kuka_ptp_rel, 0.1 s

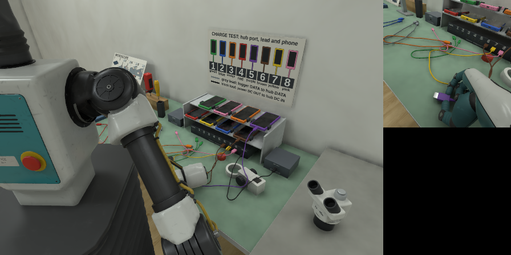R joints -44 28 123 14 -32 47, 257 -272 753, 14 42 -90, 94 -33 0, 4, tips 18 33 106, 20 59 108, 6 44 68, -10 40 61, -21 40 55. Torso joints 359. Base. Camera -420 -365 1442, 85 6 -52, 5 -100 -4

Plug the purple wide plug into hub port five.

PTP_REL {A1 -1.42, A2 2.19, A3 1.55, A4 -1.77, A5 0.05, A6 3.64}
GRIP(0.0)
SET_thumb({thumb_x -0.1, thumb_y -3.9, thumb_z 3.2})
SET_index({index_x -0.5, index_y 4.7, index_z 3.5})
SET_little({little_x -0.6, little_y -0.2, little_z -1.6})
